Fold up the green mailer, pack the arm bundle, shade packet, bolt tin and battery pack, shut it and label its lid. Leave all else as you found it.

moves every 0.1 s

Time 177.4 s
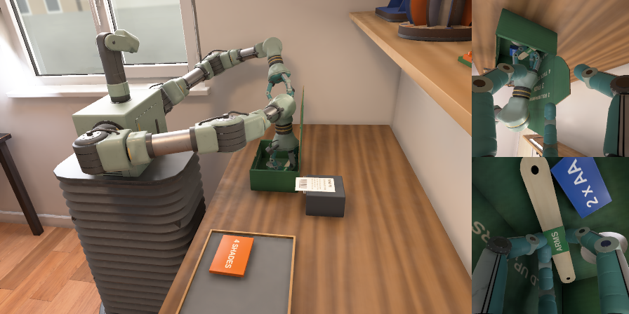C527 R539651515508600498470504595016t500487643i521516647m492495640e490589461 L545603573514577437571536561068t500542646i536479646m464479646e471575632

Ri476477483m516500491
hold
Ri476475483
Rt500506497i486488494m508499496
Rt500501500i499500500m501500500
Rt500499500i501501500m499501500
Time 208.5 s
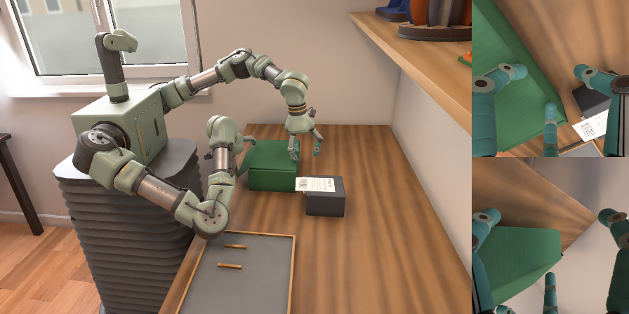C527 R494636524515570570505429570131t500425646i563537647m437536647e475636427 L551631506512599497597488480067t500542646i536479647m464480647e504563564

Rt500501500
L500500499500500500500
Lm498497500
Li501501500
hold
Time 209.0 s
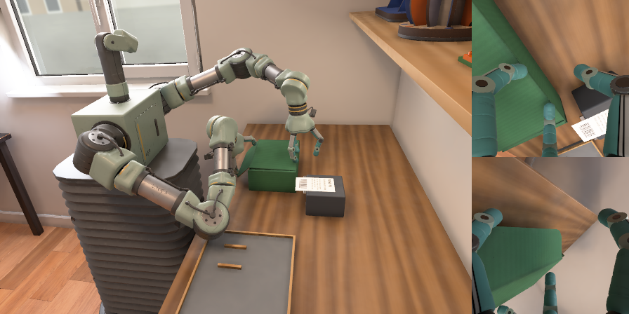C527 R494636524515570570505429570130t500427646i563537647m437536647e475636427 L551631506512599498597488480069t500542646i536479647m463477647e504563564

Re502490491 Li502501499m498499500
Re504480484
R501498499t500501500e506471481 Lm499500500
Rt500499500e505470481 Li500499500
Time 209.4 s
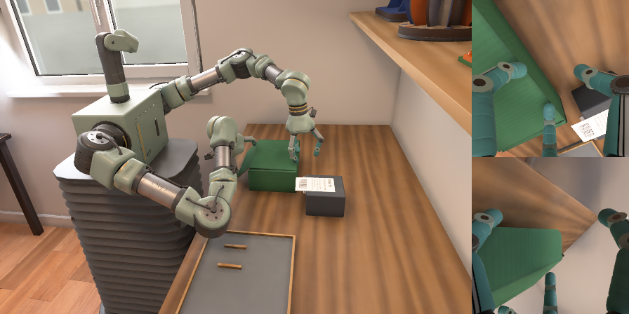C527 R494636524515570570505429570129t500427646i563537647m437536647e477630424 L551631506511599498597488480069t500542646i538480647m463477647e504563564

Rt500499500e504475486 Li499499500m499501500
Rt500499500
hold
hold
Li499499500m499501501
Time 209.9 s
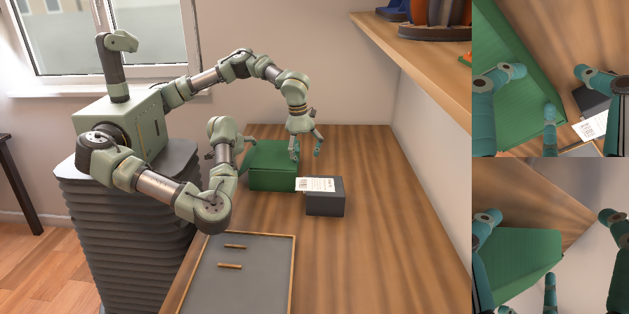C527 R494636524515570570505429570130t500427647i563537647m437536647e478624420 L551631506511599498597488480069t500542646i537479647m463478646e504563564

Re498508503
Re496520511 Li498499500
Re494530518 Li499500500
Re492535522 Lm499500500
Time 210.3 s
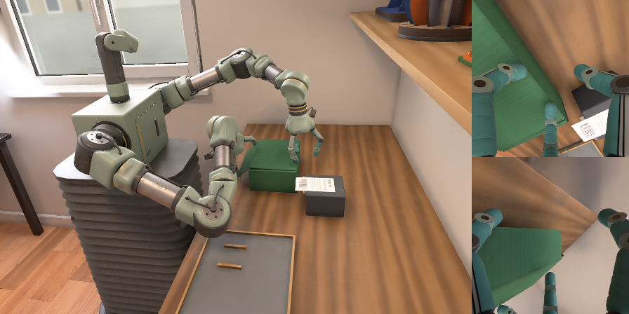C527 R494636524515570570505429570130t500427647i563537647m437536647e477629423 L551631506511599497597488480068t500542646i536478647m463480647e504563564

Re491534524
Re491532526 Lm500499500
R502498500e493525522 L499501500
R500499499500500500500 L499499499i501500500
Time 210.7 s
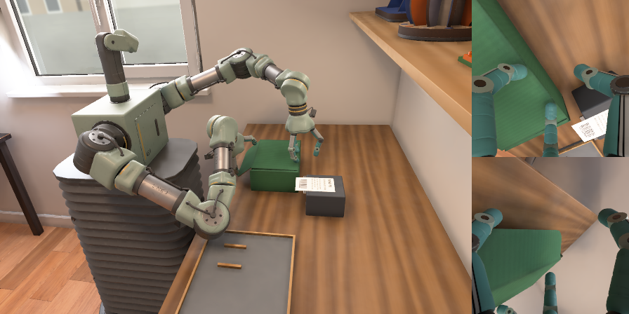C527 R494636524515570570505429570130t500427647i563537647m437536647e475636428 L551631506512599497597488480068t500542646i536479646m463480647e504563564

hold
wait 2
R499499500 Lm500498500
hold
Re502490491
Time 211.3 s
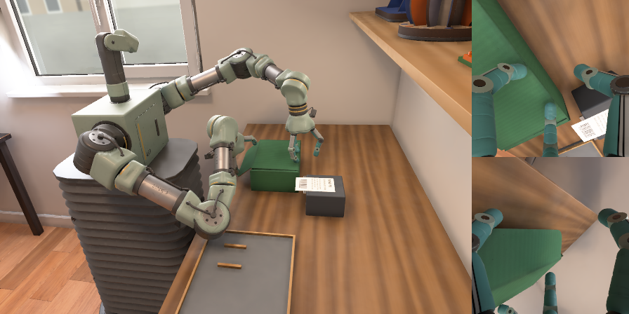C527 R494636524515570570506429570129t500427647i563537647m437536647e475636428 L551631505511599498597488480068t500542646i537479646m464479647e504563564

Re504480484
Re505472480
Re505471481
Re503477485
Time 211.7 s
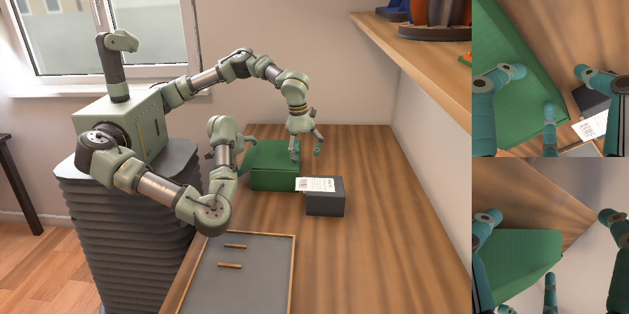C527 R495636524515570570506429570129t500427647i563537647m437536647e477627422 L551631505512599498597488480068t500542646i537479646m464478647e504562564

Lm499500500
hold
hold
Lm500501500
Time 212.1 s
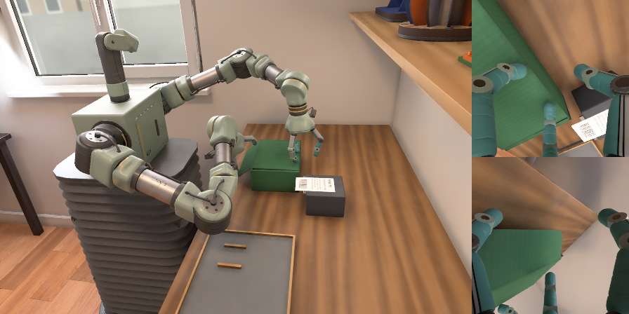C527 R494636524515570570505429570129t500427647i563537647m437536647e478624420 L551631505511599498597488480068t500542646i537479646m464478646e504562564

Re498511504
Re496523512
Re493534519
Re492535522
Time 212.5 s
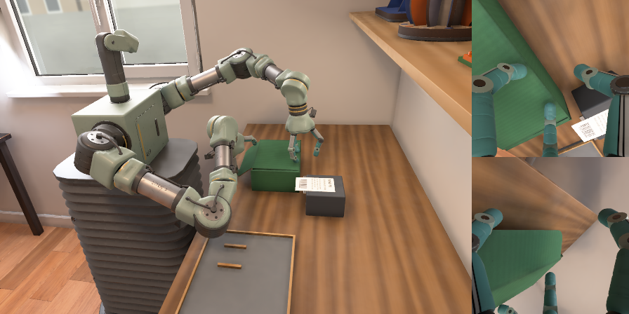C527 R494636524515570570505429570129t500427647i563537647m437536647e477630423 L551631505511599498597488480068t500542646i537479646m464479646e504563564

Re491533524
Re491531525
R497500502497497498500e497518522 L500499501
R501499498500500500500 L499499499
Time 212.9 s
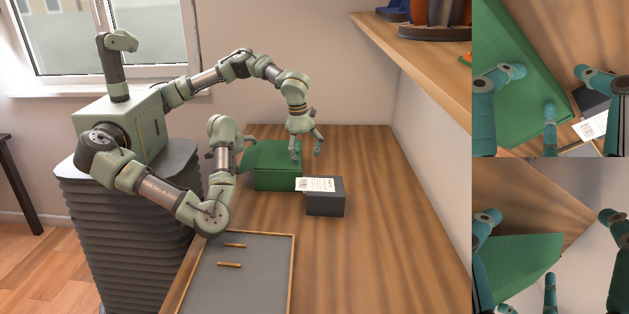C527 R494635524515570570505429570130t500427647i563537647m437536647e475636428 L551631506512599497597488480068t500542646i537479646m464479646e504563564

hold
L498499498
hold
hold
hold
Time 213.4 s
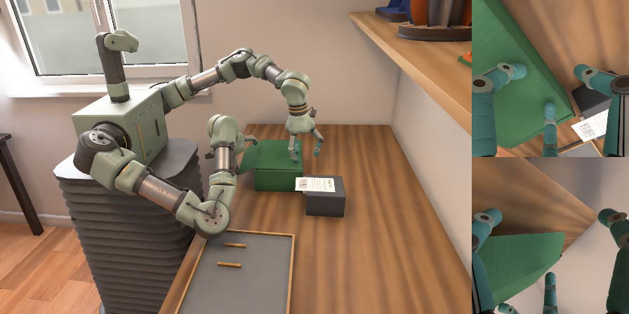C527 R495635523515570570505429570130t500427647i563537647m437536647e475636428 L551631505511599498597488480068t500542646i537479646m464479646e504562564

Re502489491
Re504479484
Re505473479
Re505472481
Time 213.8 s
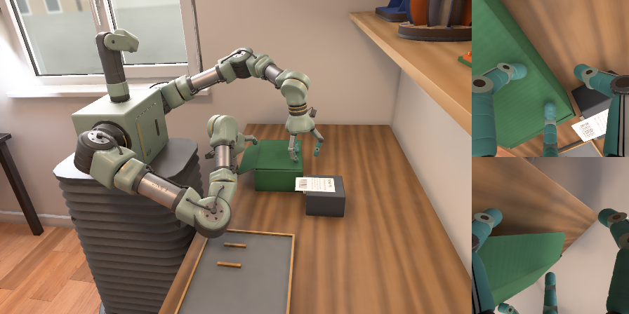C527 R495635523515570569505429570130t500427647i563537647m437536647e477630424 L551631505512599498597488480068t500542646i537479646m464479646e504562564

Re503479485
hold
hold
hold
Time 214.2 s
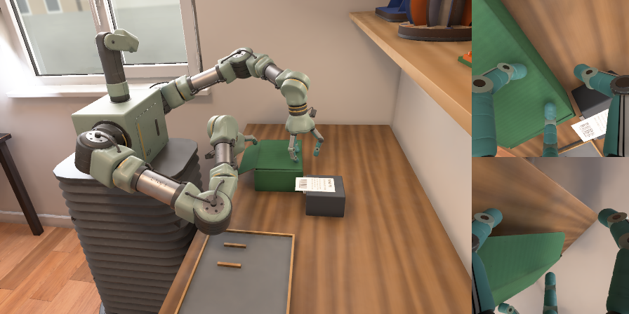C527 R495635523515570570505429570130t500427647i563537647m437536647e478624420 L551631505512599498597488480068t500542646i537479646m464479646e504562564

R491487500500497500500 L499501500
R484475500501494500500 L499503500
R484463500
R491461500 Li499500500
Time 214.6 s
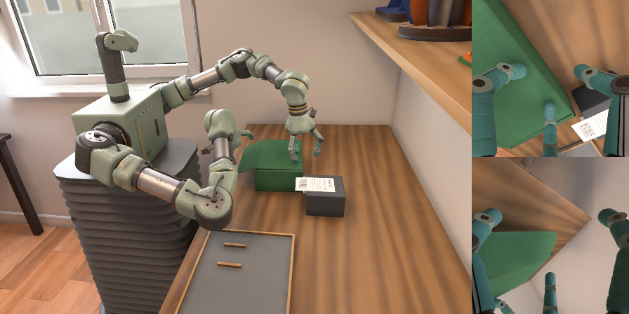C527 R491628523512570571502429570130t500427647i563537647m437536647e479620420 L551631505512599498597488480068t500542646i537479646m464479646e504563564

R502466499500499500500
R510475498
R516489497 Li499500501m499499501
R518499497 L499502500
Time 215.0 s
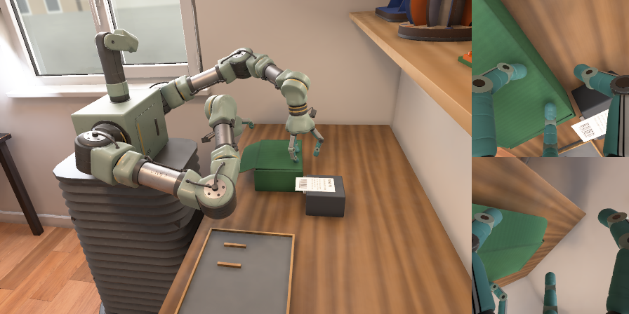C527 R494619523511570571501429570130t500427647i563537647m437536647e482613421 L551631505511599498597488480068t500542646i537479646m464479646e504563564

R514509497 L499498500
R507515498 L500494502
R501516499 L505493512500498500500
R498515500 L511493523500497499500
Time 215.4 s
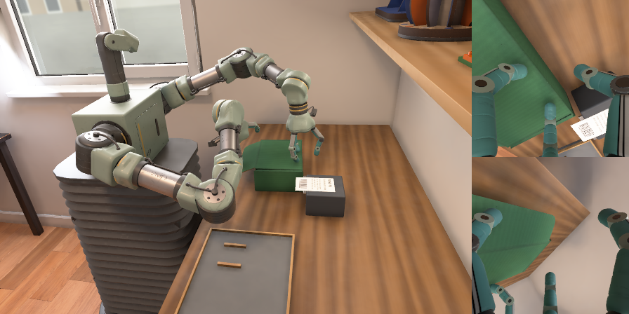C527 R498624522511570571501429570130t500427647i563537647m437536647e481616420 L552630507511599498597489480068t500542646i536479647m463479647e504562565

R498512501 L513498529500496499500
R499512501 L513503527500496499500m501500499
R500512500 L508508517
R499512500 L503509507500499500500
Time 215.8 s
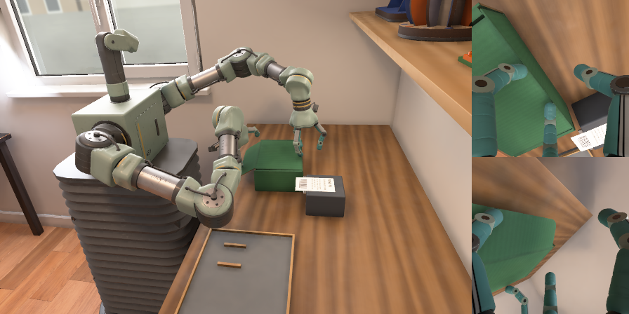C527 R497628522511570571501429570129t500428647i563537647m437536647e479620420 L557631516512599498598488485068t500542646i536479647m464479646e504563570

R499513499t500499500 L500507501
R499515500 Li502500500
R501517500e495510496 Lm500500501
R502516500t500497499
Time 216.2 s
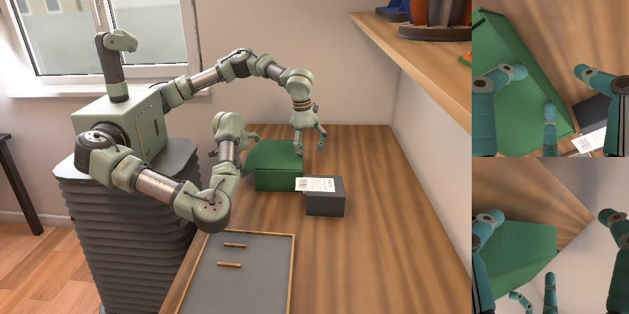C527 R497633522511570571501429570128t500429647i563537647m437536647e478623419 L557631516512599498598488485067t500542646i535479646m464479646e504564570

R502511500t500496499 Li502500501m499500501
hold
Li502500501m499500501
Rt500497499
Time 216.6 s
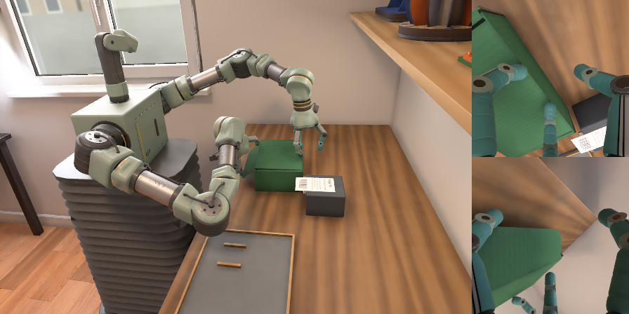C527 R497636522511570571502429570129t500427647i563537647m437536647e477624419 L557631516512599498598488485067t500542646i535479646m464479646e504564570

Li503500501
R501499499
R506496499 Li503500502m498500502
R511492498
R516485497t500498500 Li503499502
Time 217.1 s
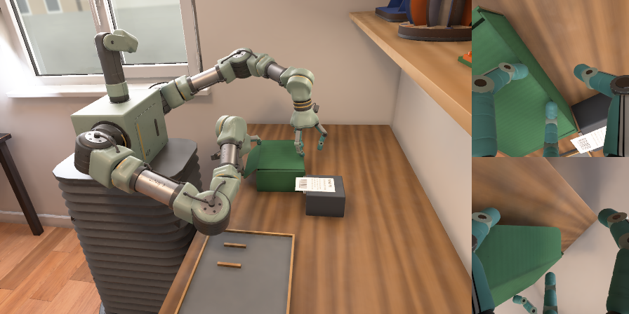C527 R499635522511570571502429570132t500424645i563537647m437536647e478624419 L557631516512599498598488485065t500542646i536481646m465483647e504564570

R518478497 Lm497497501
R519472497t500502501 L497506500m497494501
R519469497t500503501 Li503495501m496493501
R517469498t500504501 Li503494501m496492501
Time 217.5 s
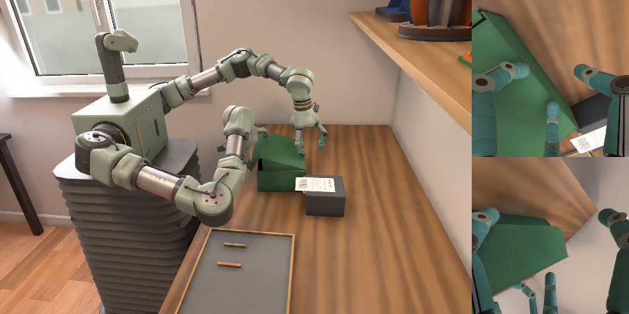C527 R505626521511570571503429570132t500424646i563537647m437536647e480618420 L557631516512599498598487485064t500542646i536483646m465484646e504563570

R516470498t500504501 Li503493501m496491501
R515474498t500504501 Lm495490502
R514480498t500504501 Li503492502m495489502
R514487498t500504501 Li503492502m495488502
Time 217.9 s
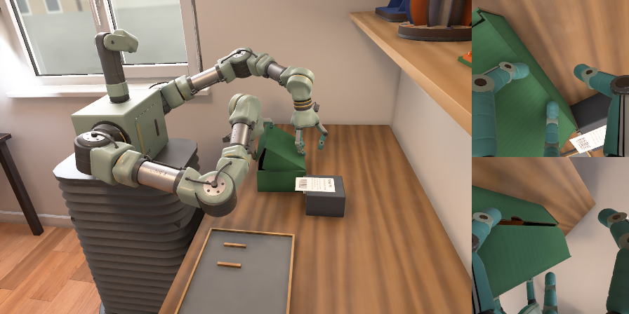C527 R511619520511570571503429570130t500426646i563537647m437536647e482611421 L557631516513599498598487485065t500542646i536482646m465484646e504563570

R514494499499499499500t500504501 Li504491502m495487502
R511501503493499500500t500504501 Lm494487501
R507507508485499501500 Li504491502m494486501
R504509512480500502500
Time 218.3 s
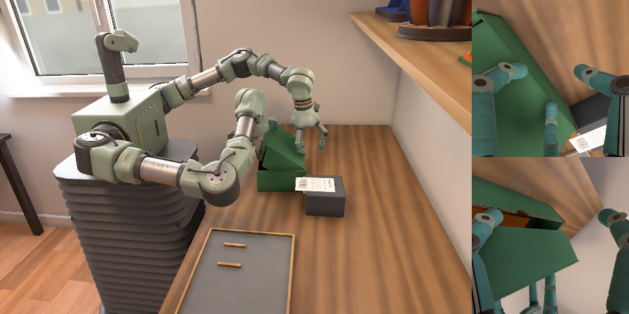C527 R514620520509578562503437578129t500428647i563537647m437536647e484606424 L558631516513599498598487485066t500542646i537480647m465481646e504563570

R503509512479500503500 Lm493486501
R501505509485500502500 Li503491501
Lm494485501
Rt500501500 Li504490501
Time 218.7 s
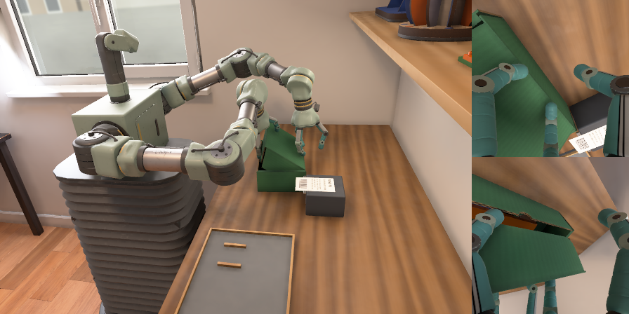C527 R515623523508587549505450587131t500429647i563537647m435537646e487596432 L558631516513599498598487485067t500542646i536480646m464481646e504563570

hold
Rm503498502 Lm494485501
R499500501498499500500t500500499m504498502 Lm493485502
R499503501493500502500 Lm493484502
R498506502486501504500t500499500
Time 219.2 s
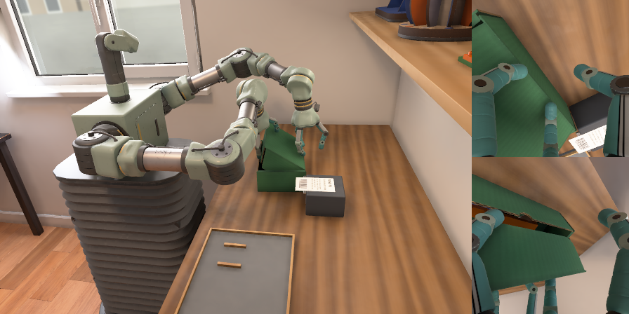C527 R514623523508588547506452588130t500429646i563537647m436538647e488595433 L558631516513599498598487485067t500542646i536479646m464480646e504563570

R496508502482503505500m504497501
R494510500480504505500t500498500 Li505491501
R492512498480505505500 Lm493484501
R492512497480506505500
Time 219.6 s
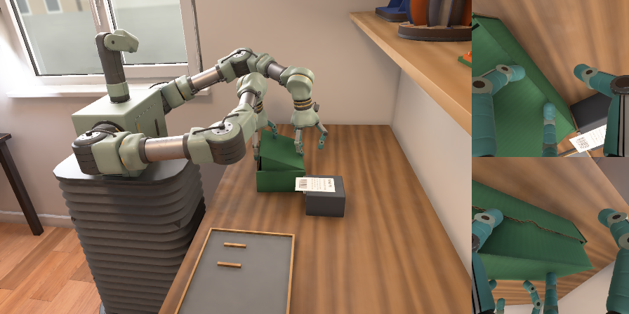C527 R513627522504597525512474596129t500427647i563537647m439537647e489585442 L557631516512599497598487485070t500542646i536475647m464476647e504563571

R492512496481506505500
R493511496482505504500m500498500 Li504496501m493489501
R494510496484504503500 Li504497501m493490501
R495508497487502502500m500498500 Li504498501m493491501
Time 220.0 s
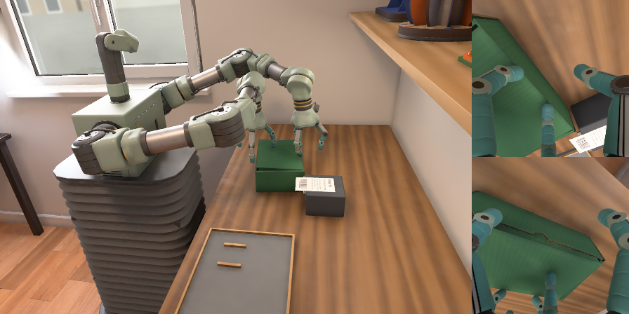C527 R510632521501600503520497598129t500427646i563537647m438536647e489579452 L557631516512599498598488485072t500542646i536474647m463474647e504564570

R497505498492501501500 Li503499501m494493501
R498502498m500498500 Li504500501m495494501
Li504501501m496495501
Rm500499500 Li504501501m497497501
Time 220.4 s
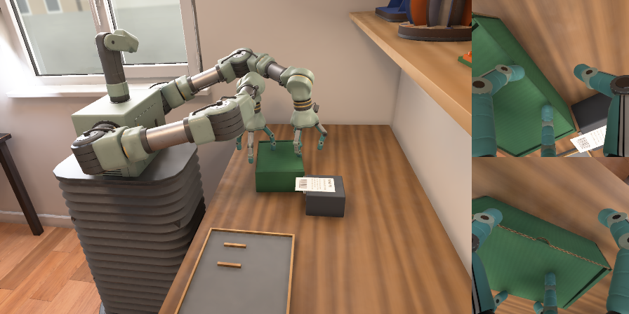C527 R510633520500600496520504598130t500427646i563537647m437536647e489577456 L557631516512599498598488485073t500542646i537475647m461472647e504564570

Li504502501m498498500
Li503502501m499499500
Li503503501m500501500
R499500500 Lm501502501
